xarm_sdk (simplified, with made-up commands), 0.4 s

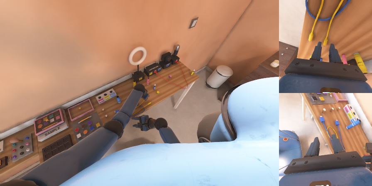R 333 -58 889, 47 61 -64, 85 -10 52, 42. L 524 -202 847, 17 -26 -95, 83 56 0, 28. Base. Camera 96 -21 1656, 51 -16 -85, -30 -95 0
right.set_servo_cartesian([333.0, -58.3, 888.6, 140.9, -34.5, 107.8])
right.set_gripper_position(384)
left.set_servo_cartesian([524.1, -202.0, 847.2, -179.8, 18.1, 123.9])
left.set_gripper_position(251)
base.move(0.0, 0.0, 0.0)

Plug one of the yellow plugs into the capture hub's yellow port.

left.set_servo_cartesian([526.4, -204.7, 816.4, -179.8, 18.1, 123.9])
base.move(0.0, -0.2, 0.0)
